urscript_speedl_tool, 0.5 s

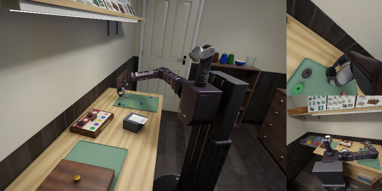R -150 590 1311, 0 100 0, -91 0 41, 17, tips 13 19 104, 13 59 105, 5 38 55, -8 35 49, -18 35 45. Base. Camera 669, 3 41 91, 100 -8 0

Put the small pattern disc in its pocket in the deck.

speedl(in_tool([0.234, 0.021, 0.001, 0.00, 0.00, 0.00]), a=5)
rq_move(247)
set_thumb([0.000, 0.000, 0.000])
set_index([0.000, 0.000, 0.000])
set_middle([0.000, 0.000, 0.000])
set_ring([0.000, 0.000, 0.000])
set_little([0.000, 0.000, 0.000])
set_base([0.000, 0.000, 0.000])
